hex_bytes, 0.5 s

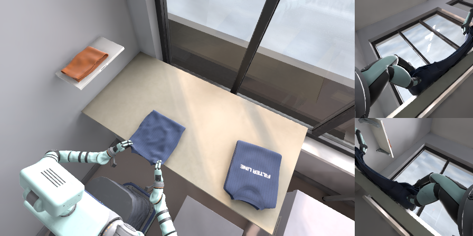R -151 1116 257, 5 43 90, 6 -90 43, 5, tips 14 33 103, 18 50 105, 3 50 105. L -345 1116 383, 79 43 44, -36 90 -24, 2, tips 14 -32 103, 18 -47 105, 4 -47 104. Base. Camera 1151, -3 89 46, 100 3 0

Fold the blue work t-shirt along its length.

7C799B7BC94084A8A2FFF8008008008008008008008008007C06707A96C683877BFFF8057F17FE800800800800800800800800800
